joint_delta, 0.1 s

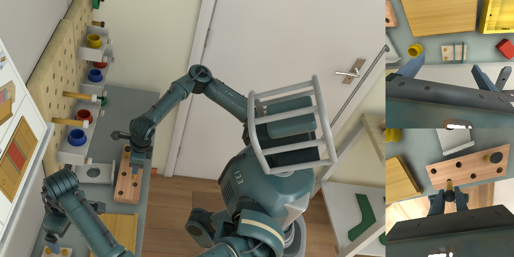R joints 102 15 -99 92 100 -83 -120, 452 -4 134, 4 1 -100, 26 -96 0, 22. L joints 114 50 -101 80 104 -101 29, 511 328 243, 0 0 -100, 0 100 0, 110. Torso joints 251. Base. Camera 228 693 1133, 6 -69 -72, -94 -28 18

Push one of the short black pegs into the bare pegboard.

R542542523537454514505479 B500500500
